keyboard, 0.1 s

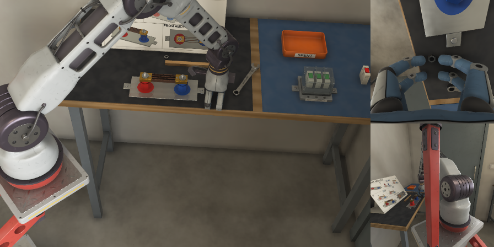R 131 1242 1072, 0 100 0, 17 0 99, 22, tips 18 -19 131, 18 19 131, -18 19 131, -18 -19 131. Base. Camera 2095, 2 78 62, 100 -3 0

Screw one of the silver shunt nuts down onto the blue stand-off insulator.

> f1
